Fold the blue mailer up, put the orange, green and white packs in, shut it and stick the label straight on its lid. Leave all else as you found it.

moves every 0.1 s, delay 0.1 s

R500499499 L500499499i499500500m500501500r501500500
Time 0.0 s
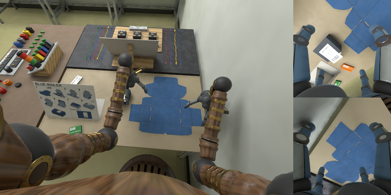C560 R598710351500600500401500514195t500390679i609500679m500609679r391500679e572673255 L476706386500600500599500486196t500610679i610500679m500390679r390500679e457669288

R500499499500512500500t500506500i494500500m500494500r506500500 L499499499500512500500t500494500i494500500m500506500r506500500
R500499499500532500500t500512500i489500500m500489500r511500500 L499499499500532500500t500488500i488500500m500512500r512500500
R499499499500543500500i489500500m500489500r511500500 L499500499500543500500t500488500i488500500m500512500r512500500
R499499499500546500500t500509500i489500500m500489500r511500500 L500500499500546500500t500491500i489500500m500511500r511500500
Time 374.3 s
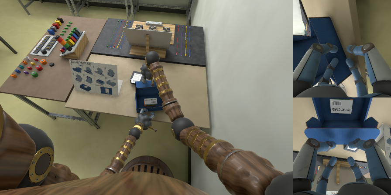C560 R509707415496596529421479558057t500461679i539500679m500538679r462500679e548655298 L508767363531560574542561433043t500531679i531500679m500469679r469500679e451672228

R500505498 L500499501
R500515497499500500500 L499499505
R500520495 L499499505
R500520495499500500500
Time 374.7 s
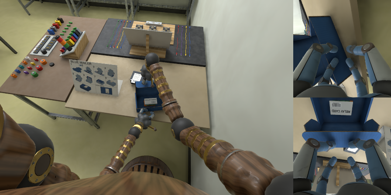C560 R509712415496596528421480558057t500462679i539500679m500538679r462500679e548655297 L507767365531560574542561433043t500531679i531500679m500469679r469500679e451672230

R501520494
R501519494499500500500
R502521489500501500500i503499501
R502521485502500500500i504499502
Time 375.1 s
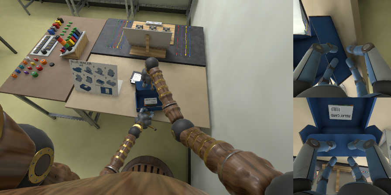C560 R509721412496596527421481559057t500461679i536500678m500539679r462500679e548656295 L507767365531560574542561433043t500531679i531500679m500469679r469500679e451672230

R503520481504500500500i504499502
R503518478506500500500
R503519475507500501500i502500501
R503519475507500501500 L500500499
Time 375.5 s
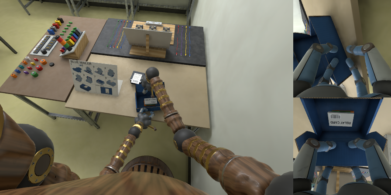C560 R510729404496594534421476557058t500461679i540499679m499539679r461500679e552664283 L507767365531560574542561433043t500531679i531500679m500469679r469500679e451672230

R504516474506500500500i501501500
R504513473505501500500
R503510479504501501500i499502499m502499499
Ri498502499m502498499
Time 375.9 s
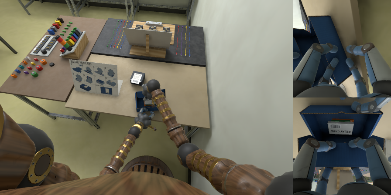C560 R512734394495591541422471555060t500461679i542499680m499540679r460501679e556669269 L507767365531560574542561433043t500531679i531500679m500469679r469500679e451672230

R501500497i497502499m503497499r502498500
hold
Rt500499500i498502499m503498499r501497500
R501502494t500497500i500502499m503500499r499497499
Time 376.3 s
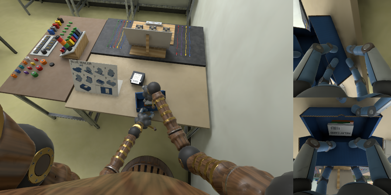C560 R512735394495591541422471555060t500461679i541499679m499540679r460501679e556669269 L507767365531560574542561433043t500531679i531500679m500469679r469500679e451672230

R503505488501502500500t500499500i498502499m503498499r500497499
R503508485501503500500t500496500i503502499m504503499r496496499
R502510485t500499500i500502500m504500500r498496500
R501511488498500500500t500494500i506502500m504506500r493497500 L501499500500501500500
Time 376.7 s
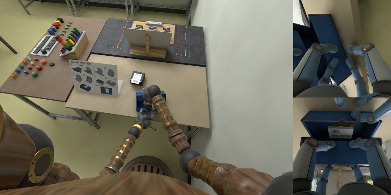C560 R513739388496591541423471557067t500457679i544500679m500543679r457500679e558671264 L507767365531560574542561433042t500531679i531500679m500470678r469500679e451672230

R500511491t500499500i502501500m504502500r497498500
R500511493497500500500t500494500i507501500m503508500r492498500 Lm501498501
R500511494496500499500t500499500i503501500m503503500r496499500
R500510495495500499500t500493499i508501499m503508499r491499499 L494500495
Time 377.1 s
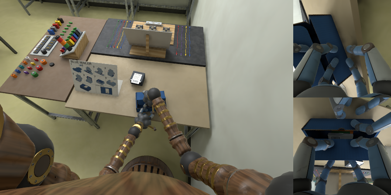C560 R513743386496592538423473558078t500452679i549501679m500549679r450498679e558671264 L507767365531560574541561433043t500531679i531500679m500469679r469500679e450672230

R500510496493500499500t500493499i507500499m503507499r492500499 L483499488500502500500
R501509496492500499500i504499500m502507500 L473497484
R500507497491500499500t500496500m502506500r497502500 L466492486m500501500
R500506497489500499500i497499501m500503501r503502501 L461489488500501500500
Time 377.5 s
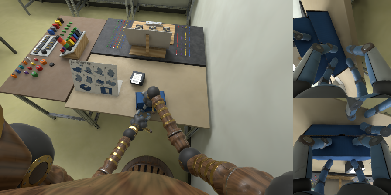C560 R513747384497596528423480561092t500445678i555500679m501556678r443498678e556669269 L496765359532560573540561432044t500531679i531500679m500468679r469500679e440670225

R500505499487499499500i496500500m499502501 L459486491
R500506499487499499500i497500500 L458485492
R501506498489500499500r505500500 L457484492
R501507495491500500500m500499500r501500500 L458484491
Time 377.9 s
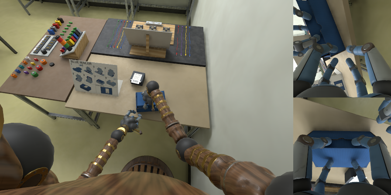C560 R513750383499599511423493563095t500444678i552500679m500559679r444500679e553665279 L478759355533561572539561431043t500531679i531500679m500469679r469500679e423666219

R501508493493500500500t500513497i481500494m500481495r519500495 L459484491
R501508493495500500500t500525492i464500485m500463487r537500486 L469488493
R502509492495500500500t500535486i454500476m500451478r549499477
R502506495t500493503i515501504m500508504r489500504 L499499499
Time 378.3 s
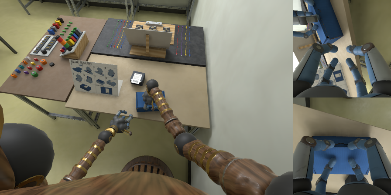C560 R514754380500600501423499563027t500473669i516499664m500520664r483500664e552663284 L466754353533560572539561431043t500531679i531500679m500469679r469500679e412661216

R502502499i533501512m500526511
Ri543501516m500539515r463500515
Ri517500505m500527507r476500506
Ri502500501m500518504r485500503
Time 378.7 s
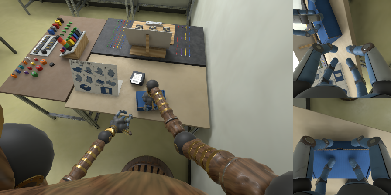C560 R514754380500600501423499563083t500449679i555500680m500552679r449500679e552663284 L465755353533560573539561431043t500531679i531500679m500469679r469500679e412661216

Ri496500499
L501499499
Rm501506501r498500500
Rm501504501r499500500
Rm501503500r501500500 L502499500
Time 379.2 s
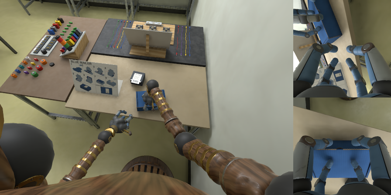C560 R514754380499600502423499563089t500449679i551500679m500557680r442500680e552663284 L465754353533560573539561431043t500531679i531500679m500469679r469500679e412661216

Rm500502500r502500500 L502499499
Rm500501500r503500500
Rm500499500r504500500
Rm500498500r506500499
Rm500497500r507500499
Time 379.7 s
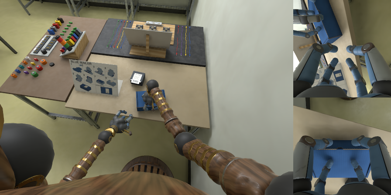C560 R514754380500600502423499563088t500449679i551500679m501557680r444500680e552663284 L466754353533560573539561431043t500531679i531500679m500469679r469500679e412661216

Rm499496500r506500499 Le505501499
Rm500495500 Le510502497
Rm500495500r501500500 Le512503496
Rm500494499 Le512503496
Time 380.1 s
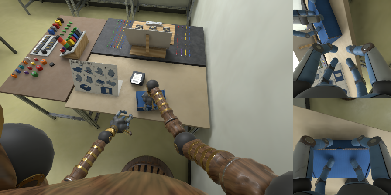C560 R514754380499600502423498563087t500449679i551500679m500555680r450500679e552663283 L466755353533560573539561431043t500531679i531500679m500469679r469500679e416662214

Rm500494499r499500500 Le513503496
Rm500494499 Le514503496
R501501499499500499500 L501500499e515503496
Le516503496
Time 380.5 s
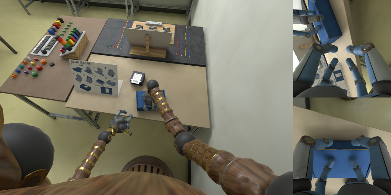C560 R514754380500600501423499563082t500449679i551500679m500550679r450500679e552663284 L466754353533560573539561431043t500531679i531500679m500469679r469500679e422663212

R501500498 Le517502496
Le518502496
Le519503497
Le520503497
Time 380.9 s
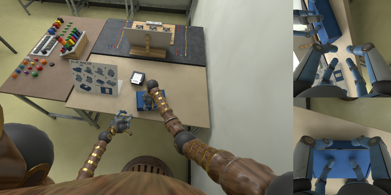C560 R514754380500600501423499563081t500449679i551500679m500549679r449500679e552663284 L466755353533560573539561431043t500531679i531500679m500469679r469500679e429664210

Le521502497
Rm501500500r499500501 Le522502498
Le522502498
Le523502499
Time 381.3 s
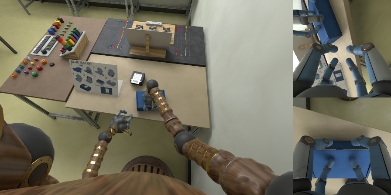C560 R514754380500600501423500563081t500449679i551500679m500549679r450500679e551663284 L466755353533560573540561431043t500531679i531500679m500469679r469500679e439664209

Rm500501500 Le523502500
Rr498500500
hold
Rm500502500
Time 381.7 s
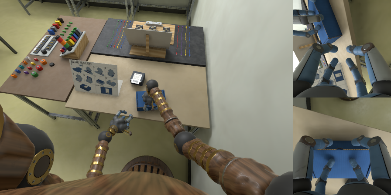C560 R513754380500600501423500563081t500449679i551500679m500550678r449501679e551663284 L466755353533560573539561431043t500531679i531500679m500469679r469500679e444665209

Rm500502501r498499501
hold
hold
R501501499m500503501
R501503499
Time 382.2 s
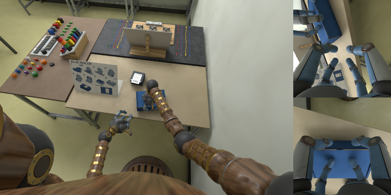C560 R514754380500600501423500563081t500449679i551500679m500550679r449500679e551663284 L466755353533560573539561431043t500531679i531500679m500469679r469500679e444665209

R505503498500502500500
R511503497499504500500
R516503496499506500500
R518503495499507500500r498498500
R518503495499507500500m497500500 L502492507502502504500
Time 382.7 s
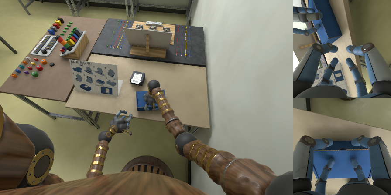C560 R519754379499600502428498569085t500449679i551500679m502553679r449501679e554665281 L466755353533560573539561431043t500531679i531500679m500469679r469500679e444665209

R517503495499506499500m496499500 L503481520505506510500
R513501496499505499500m496498500 L504475528507508514500
R507497497m497499500 L504475530507508515500
R503489498t500506500i494500500m499494500r506501500 L504477529507508514500
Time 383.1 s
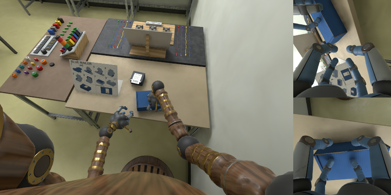C560 R523754378500600501432499574084t500449679i551500679m499553679r448499679e555666279 L466746364530560575520573434043t500531679i531500679m500469679r469500679e446667214

R501480499t500511500i489500500m501489500r512501500 L504480529508508514500
R505473503500500500500t500512500i488500500m501488500r512501500 L504486528508508514500
R514468509501500501500t500512500i488500500m501488500r512500500 L504491528508508515500
R526474517501500503500t500510500i489500500m501487500r512500500 L504497529508508515500
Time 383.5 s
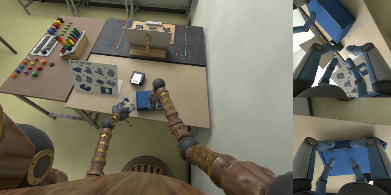C560 R526743380499600502432498574060t500461679i540500679m500541679r460500679e557666278 L468739377526557578494581442043t500531679i531500679m500469679r469500679e445670222

R538487524502500505500t500504499i493500498m500493498r507500498 L504501529507508514500
R545495529503500506500t500515493i478500490m500477490r523500490 L504503529507508514500
R547497530504500506500t500502500i497500500m500497500r502500500 L504504529507508515500
R546496530504500505500t500508497i489500496m500488496r512500496 L504504528507508515500
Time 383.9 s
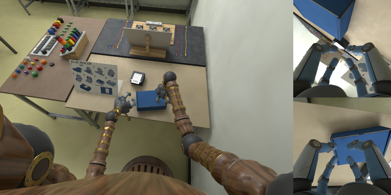C560 R541739391492600505432491573034t500473675i525500674m500526675r475500675e561664284 L469740389524555580472583452043t500531679i531500679m500469679r469500679e444673234

R546496528504500505500t500494504i508500505m500508505r492500505 L503504528508508514500
R533496521504500504500t500503499i495500498m500495498r505500498 L503504528508508514500
R515498508t500495503i508500504m500507504r492500504 L503504528507508515500
Rm500505502 L503504528507508515500
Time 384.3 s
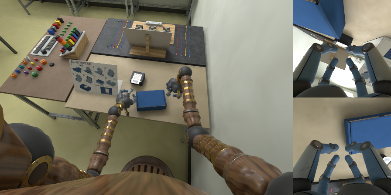C560 R557738402485598509433483572033t500472677i525500676m500526676r475500676e566661290 L470743402523551583448579466043t500531679i531500679m500469679r469500679e444674246

L503504528507508514500
L502505529507508514500
L502505529507508514500
L502503521505505511500
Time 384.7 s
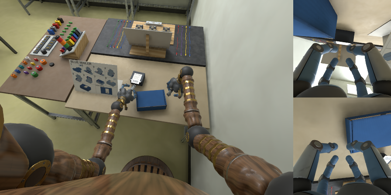C560 R557738402485598510433483572043t500469679i531500679m500531679r469500679e566661290 L471745416523547585429568482043t500531679i531500679m500469679r469500679e448675260

L501501508502502505500
hold
hold
hold
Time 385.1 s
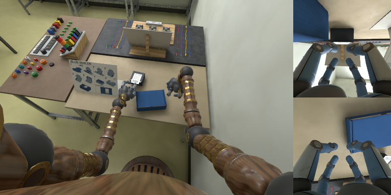C560 R557738401485598510433483572043t500469679i531500679m500531679r469500679e566661289 L471746419523545586424563487043t500531679i531500679m500469679r469500679e448674261

R500499499
hold
R500500500
L500499499
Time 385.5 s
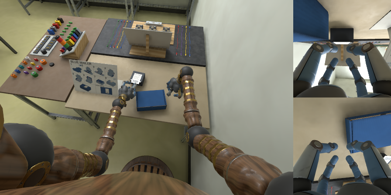C560 R557738401485598510433483572043t500469679i531500679m500531679r469500679e566661290 L471746419523546586424563487043t500531679i531500679m500469679r469500679e449674262

hold
hold
L499501498
R500499499 L494510494
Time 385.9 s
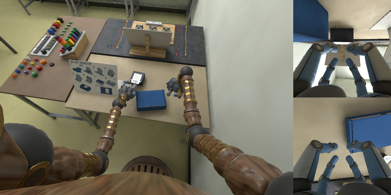C560 R557738402485598510433483572043t500469679i531500679m500531679r469500679e566661290 L471746419523546586424563486043t500531679i531500679m500469679r469500679e449674262

L490518491
L496521490
L507519492
L515511494
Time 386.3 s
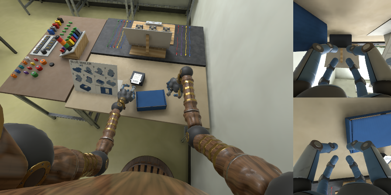C560 R557738402485598510433483572043t500469679i531500679m500531679r469500679e566661290 L470755416523545586424563487043t500531679i531500679m500469679r469500679e449674262

L518503494
L519499494
L519498494
L519498494i501499501
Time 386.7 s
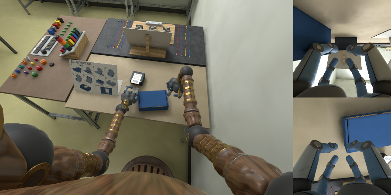C560 R557738402485598510433483572043t500469679i531500679m500531679r469500679e566661290 L477756414523545586424563487043t500531679i530501678m500469679r469500679e449674262

L516499495
L501499504i502499501
L485498514
L477496518i501500500
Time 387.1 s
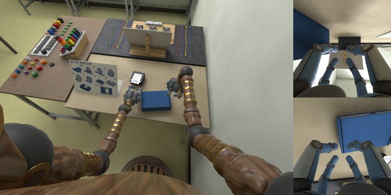C560 R557738402485598510433483572043t500469679i531500679m500531679r469500679e565661290 L477755417522545586424563487043t500531679i532500679m500469679r469500679e450674264

L477497517i500500499
L485498510
L495498503
hold
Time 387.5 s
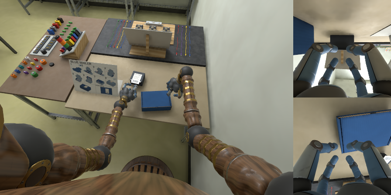C560 R557738401485598510433483572043t500469679i531500679m500531679r469500679e566661290 L471755421523546586424563487043t500531679i532500678m500469679r469500679e451674268

hold
hold
L504503512
L508506524
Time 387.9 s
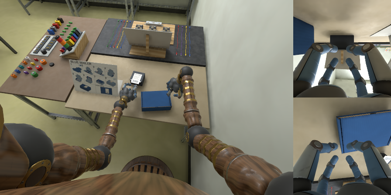C560 R557738402485598510433483572043t500469679i531500679m500531679r469500679e566661290 L472756423523545586424563487043t500531679i532500678m500469679r469500679e452673271

L509504526
L506503520
L504501516
L503500513
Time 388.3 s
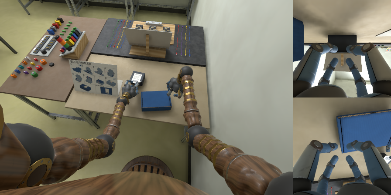C560 R557738401485598510433483572043t500469679i531500679m500531679r469500679e565661289 L475757433523545586424563487043t500531679i532500678m500469679r469500679e455671282

L504500512
L504500512
L503499508
hold
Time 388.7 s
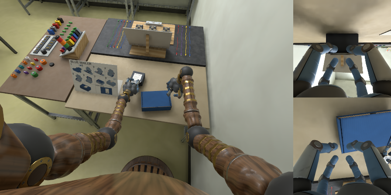C560 R557738401485598510433483572043t500469679i531500679m500531679r469500679e565661290 L476758438523545586424563487043t500531679i532500678m500469679r469500679e456668290

hold
Lt500497500i498500501m500504500r503500500
Lt500495500i496500501m500506500r505500500
Lt500495500r505500500
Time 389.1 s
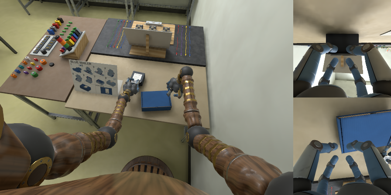C560 R557738401485598510433483572043t500469679i531500679m500531679r469500679e566661290 L476758438523546586424563487038t500529679i531500679m500471679r471500679e456668290

Lt500495500i494500500m500506500r505500500
Lt500495500i494500500m500506500r505500500
Lt500495500i494500500m500506500r505500500
Lt500495500i494500499m500507499r506500500
